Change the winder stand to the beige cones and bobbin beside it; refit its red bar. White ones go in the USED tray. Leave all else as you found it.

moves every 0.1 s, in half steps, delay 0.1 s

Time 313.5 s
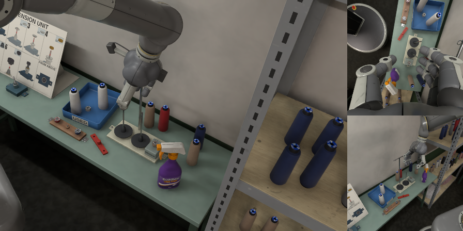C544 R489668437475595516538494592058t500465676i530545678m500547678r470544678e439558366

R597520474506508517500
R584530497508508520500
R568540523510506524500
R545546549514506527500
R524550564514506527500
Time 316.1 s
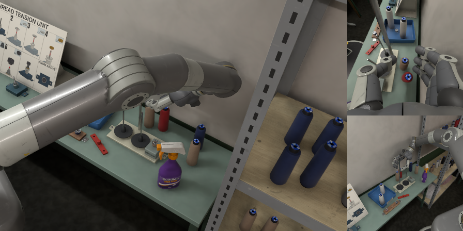C544 R505700473433564536545497589044t500467676i530533678m500534678r470533678e487611387

R492512506t500498500r500499500
hold
R500502500m500499500
hold
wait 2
R500516500
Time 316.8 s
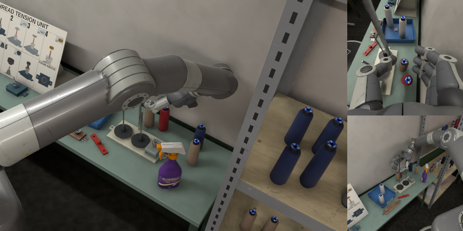C544 R504702474433564537545497589043t500466676i530533678m500532678r470532678e487613388

R500532500
R500538500
R500532500
R500530500
R500530500
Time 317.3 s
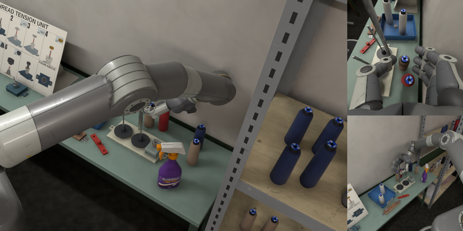C544 R504709474433564537545497589043t500466676i530533678m500532678r470532678e488617389

R500530500
R500528500
R500516500
hold
hold
